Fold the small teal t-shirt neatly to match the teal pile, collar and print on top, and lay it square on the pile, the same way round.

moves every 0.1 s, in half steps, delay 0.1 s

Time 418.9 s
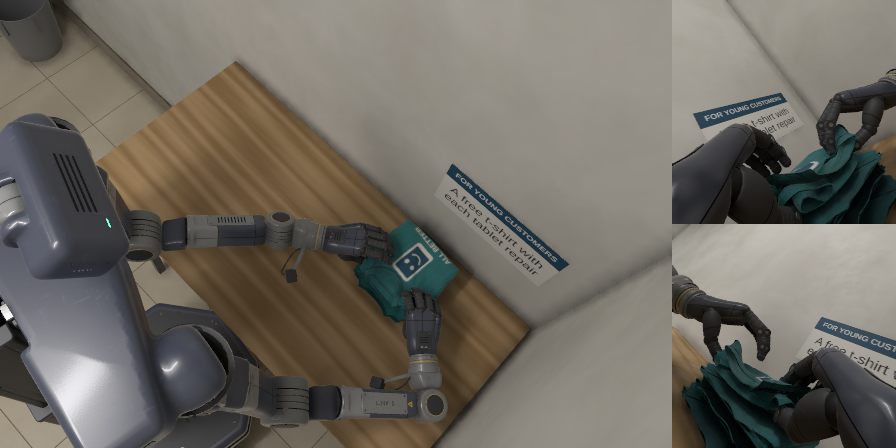C567 R574822340497557582498418557002t517542622i522560626m505560625r487556622l472555609e506799280 L557818361582556486445583510042t515484624i521427625m504427625r487426621l472424609e425805365

Lt499502501
L494498501t499502501
L492498502t500500501i500501500m500501500r500503500l500503500
L493498504t500499500i500499500m501500500r500499500l500499500
L490500503t500498500r500499500
L490498503i500499500m500499500
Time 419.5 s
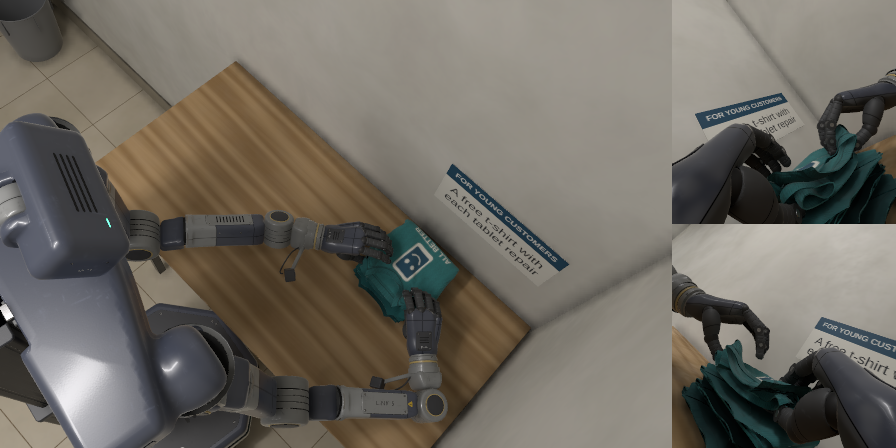C567 R574822340497557582498418557002t517542622i522560626m505560625r487556622l472555609e506799280 L556818361582556486445583510041t515482625i521426625m504427625r487426621l472425609e424806365

L489498504
L487498505
L487498505
L487498505
L485498506
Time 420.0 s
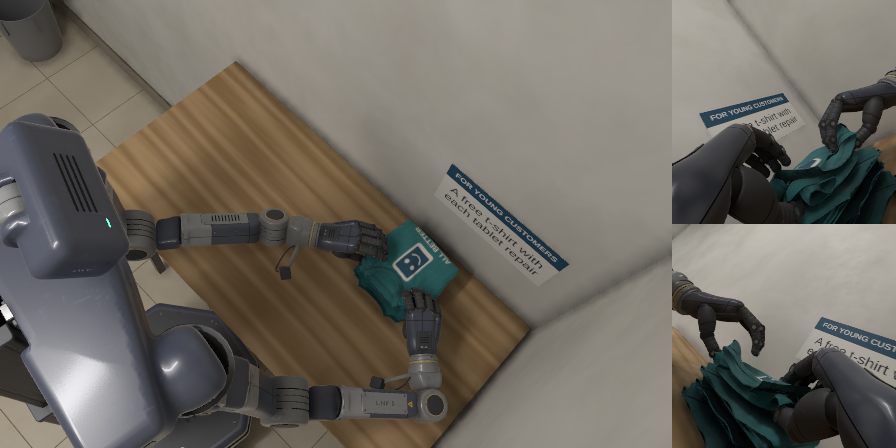C567 R574822340497557582498418557002t517542622i522560626m505560625r487556622l472555609e506799280 L553818362582556486445583510040t515481625i521426625m504426625r487425621l472423609e421806365

L484500505
L482500506t499500499
L482498508
L482498508
L483498507t500501500
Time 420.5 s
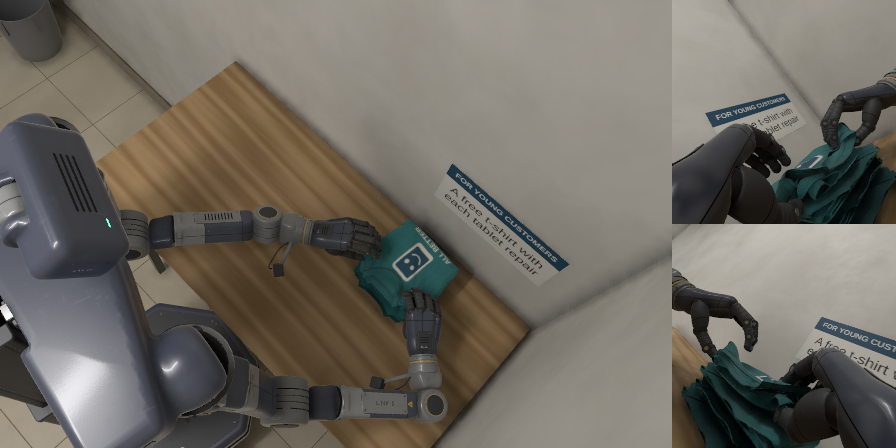C567 R574822340497557582498418557002t517542622i522560626m505560625r487556622l472555609e506799280 L549818364582556486445583510040t515480624i521426625m504426625r487425621l472423609e417807365

L482500506
L481500507
L482498508
L487500505
hold
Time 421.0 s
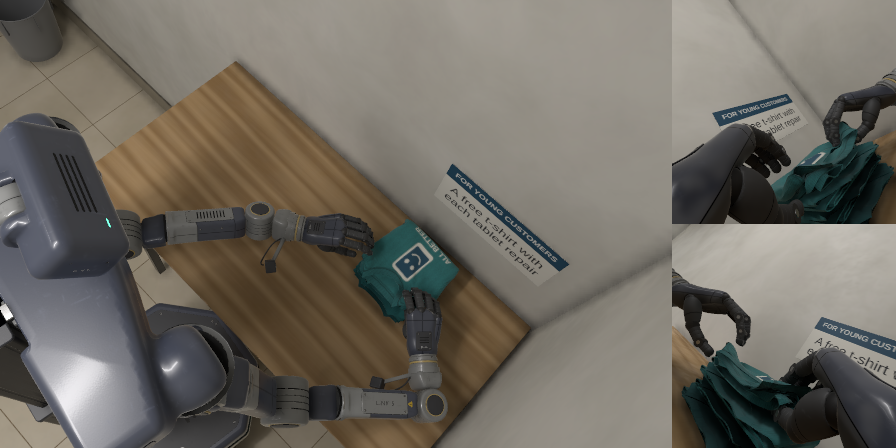C567 R574822340497557582498418557002t517542622i522560626m505560625r487556622l472555609e506799280 L545818366582556486445583510040t515481624i521426625m504426625r487425621l472423609e413807365

hold
hold
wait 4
L498494501501500502500
L496490500500500504500
L494486501501500506500
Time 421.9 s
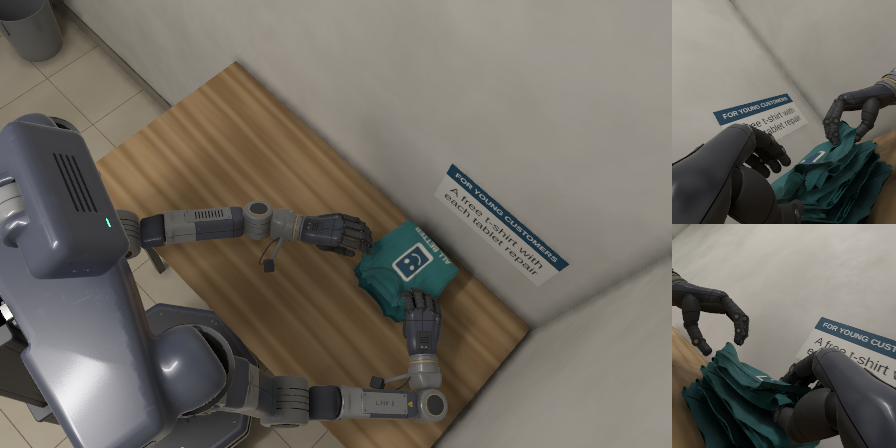C567 R574822340497557582498418557002t517542622i522560626m505560625r487556622l472555609e506799280 L545817366581557486444582510040t515481624i521426625m504426625r487425621l472423609e413807366

L494486501502500508500
L496482500501502509500
L497478502502500511500
L498476501502500511500
L501478502502500511500
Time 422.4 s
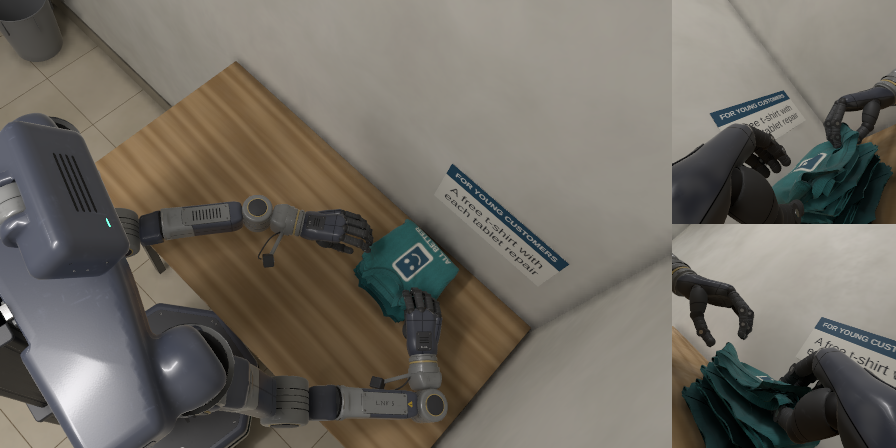C567 R574822340497557582498418557002t517542622i522560626m505560625r487556622l472555609e506799280 L544813366576564487437577511040t515481624i521426625m504426625r487425621l472423609e414807367

L503480501503500512500
L505480501503500512500e518498511
L505482501502500511500
L506484503501498509500
L504488500500498507500
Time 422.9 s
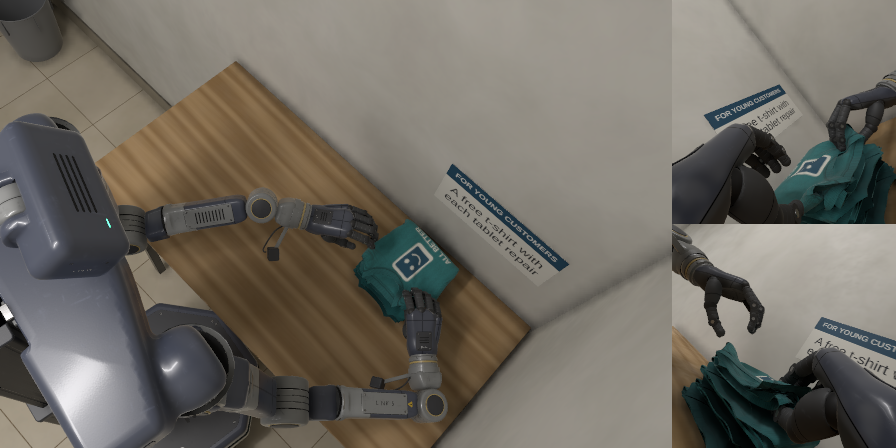C567 R574822340497557582498418557002t517542622i522560626m505560625r487556622l472555609e506799280 L545808367568572488429569513040t515481624i521426625m504426625r487425621l472423609e418807368

L503490501500500504500
hold
L498498501
hold
hold
hold
